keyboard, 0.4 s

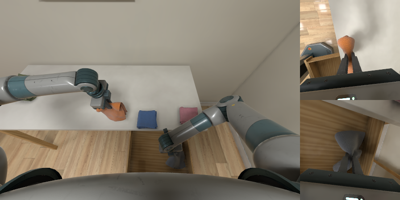R 164 855 162, 31 95 -1, 95 -31 0, 14. L -229 566 356, 0 98 20, 0 -20 98, 14. Base. Head 0 55. Camera 1628, 0 82 57, 100 0 0

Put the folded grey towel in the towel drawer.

R> a18 f17 x7 L> x7
